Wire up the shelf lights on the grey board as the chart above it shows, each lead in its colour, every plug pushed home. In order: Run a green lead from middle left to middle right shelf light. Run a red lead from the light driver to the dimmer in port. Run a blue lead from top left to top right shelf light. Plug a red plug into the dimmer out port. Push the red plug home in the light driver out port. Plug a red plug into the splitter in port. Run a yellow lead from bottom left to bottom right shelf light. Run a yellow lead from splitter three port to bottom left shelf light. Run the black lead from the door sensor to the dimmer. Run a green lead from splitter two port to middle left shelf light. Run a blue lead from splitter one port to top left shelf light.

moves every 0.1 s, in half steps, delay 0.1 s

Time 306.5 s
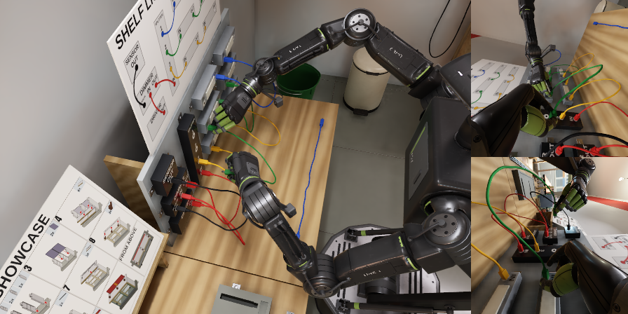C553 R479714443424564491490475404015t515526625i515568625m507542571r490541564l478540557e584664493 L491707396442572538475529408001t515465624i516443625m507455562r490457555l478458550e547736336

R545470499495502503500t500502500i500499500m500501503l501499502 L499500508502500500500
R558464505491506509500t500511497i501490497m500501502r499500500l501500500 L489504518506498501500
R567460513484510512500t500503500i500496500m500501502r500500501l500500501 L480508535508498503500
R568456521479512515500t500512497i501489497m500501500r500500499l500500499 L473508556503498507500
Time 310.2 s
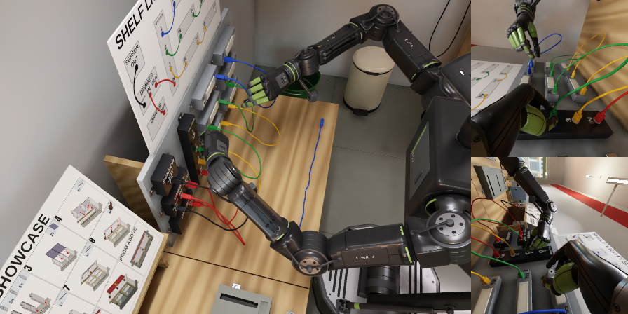C553 R502696450412547492483452414008t515530624i515562625m506544574r490541567l478539560e609677518 L470709417439567543465526410000t517464623i516443625m507455563r490457555l478458550e540723345

Lt502472487
hold
L496500497500500502500
L496500497502504502500
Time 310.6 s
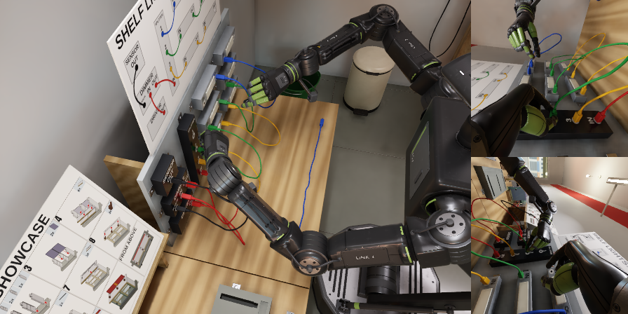C553 R502696450412547492483452414008t515530624i515562625m506544574r490541567l478539560e609677518 L470709417439567543465526410000t517464623i517443626m507455563r490457555l478458550e540723345

L494502499502506502500
L492500499500506502500
L490500498500506502500
L488500500
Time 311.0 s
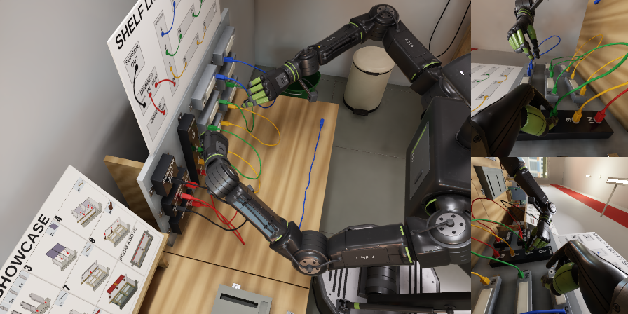C553 R502696450412547492483452414008t515530624i515562625m506544574r490541567l478539560e609677518 L470709417440566546461526412000t517464623i517443625m507455563r490457555l478458550e540722346

L486500502
L484500501
L484502501
L488502502
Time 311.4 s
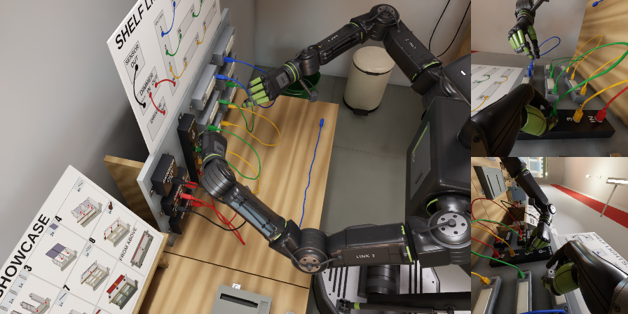C553 R502696450412547492483452414008t515530624i515562625m506544574r490541567l478539560e609677518 L468709418441566547459526412000t518464623i517443626m507455563r490457555l478458550e539720347

hold
L490502498t499473488i505531484
hold
hold
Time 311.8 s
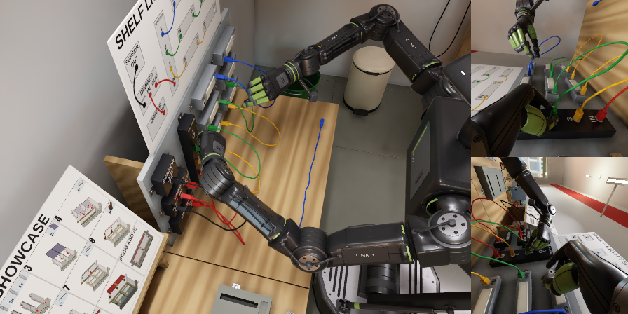C553 R502696450412547492483452414008t515530624i515562625m506544574r490541567l478539560e609677518 L468709418441566547459526412000t519464623i517443626m507455563r490457555l478458550e539720347

hold
L494502499
L498502498
L500500498
L504500499t499479492i504524489
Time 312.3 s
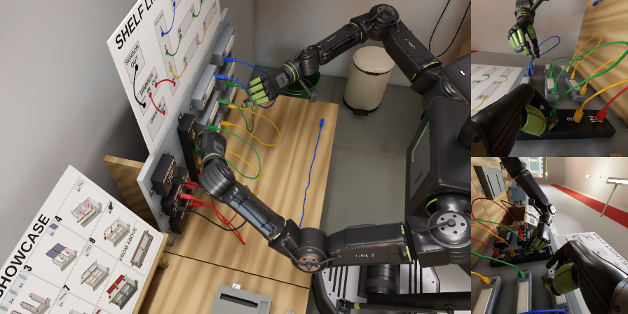C553 R502696450412547492483452414008t515530624i515562625m506544574r490541567l478539560e609677518 L469709418441566546460526412000t518464623i516443626m507455563r490457555l478458550e540721346

Lt499493498i501509497
Lt501501500i500499500
Lt501503500i500497500
Lt501504500i500495500
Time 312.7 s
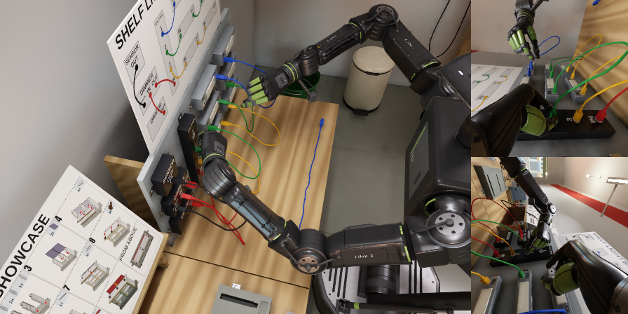C553 R502696450412547492483452414008t515530624i515562625m506544574r490541567l478539560e609677518 L469709418440565546460525412002t517466624i516441626m507455563r490457555l478458550e540722346

Lt499509500i499491499m500502503r500502504l500500503
Lt498507500i499491499m500503505r500501503l500501504
Li499495500m500500506r500502507l501503506
L505496497m500500506r500501503l500502503
